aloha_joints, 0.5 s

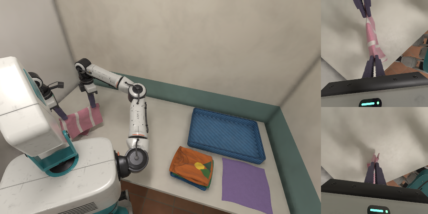R joints 110 17 -88 69 -72 102 125, 515 -78 207, -2 4 -100, -94 -33 0, 6. L joints 118 29 -96 94 -64 87 -6, 458 74 206, 6 -16 -99, -95 -32 -1, 7. Torso joints 242. Base. Camera -267 -194 887, 67 -28 -69, -32 -94 7
[2.064, 0.512, -1.671, 1.635, -1.121, 1.515, -0.113, 0.06, 1.919, 0.296, -1.543, 1.204, -1.260, 1.786, 2.189, 0.05, 0.242, 0.000, 0.000, 0.000]

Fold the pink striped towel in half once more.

[2.092, 0.471, -1.715, 1.657, -1.149, 1.448, 0.172, 0.04, 1.888, 0.181, -1.555, 0.957, -1.318, 1.799, 1.815, 0.06, 0.241, 0.000, 0.000, 0.000]
